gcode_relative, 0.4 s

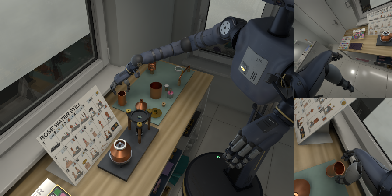R 565 -481 115, 0 0 -100, 99 -13 0, 62, tips 15 8 125, 24 85 126, 7 85 125, -10 40 66, -21 39 60. L 410 351 521, 0 0 -100, -100 0 0, 96, tips 15 12 123, 21 -106 124, 4 -106 125, -13 -107 122, -28 -104 102. Base. Camera 810 645 1077, -26 -70 -66, -94 33 2

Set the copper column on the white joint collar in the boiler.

T1 G91 G1 X0.2 Y0.1 Z-22.4 A0.0 B0.0 C0.0 S62.2
